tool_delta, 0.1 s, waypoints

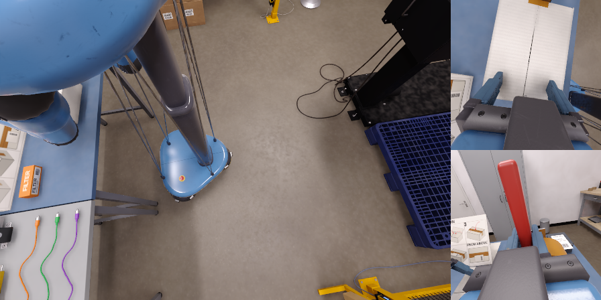R -930 537 703, -99 2 -14, -15 -4 99, 26. L -886 711 473, -8 86 51, 99 0 15, 94. Base. Camera 1692, -3 94 33, 100 4 0

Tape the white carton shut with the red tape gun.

R501490503500500494474 L494499510500498500501 B500499500
